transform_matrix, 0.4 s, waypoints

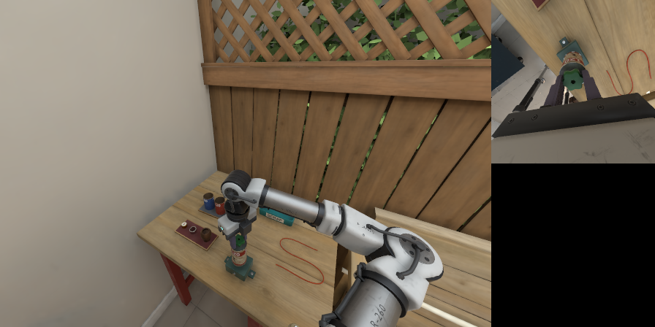R 594 54 163, 0 0 -100, 70 -71 0, 34. Base. Camera 261 6 649, 86 6 -51, 7 -100 0
matrix: 0.709 0.705 0.001 0.594 0.705 -0.709 0.001 0.054 0.001 0.000 -1.000 0.163; gripper: 0.034
base: 0.000 0.000 0.000

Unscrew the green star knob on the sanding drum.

matrix: 0.688 0.726 0.002 0.594 0.726 -0.688 0.000 0.053 0.002 0.001 -1.000 0.167; gripper: 0.052
base: -0.001 -0.001 0.001
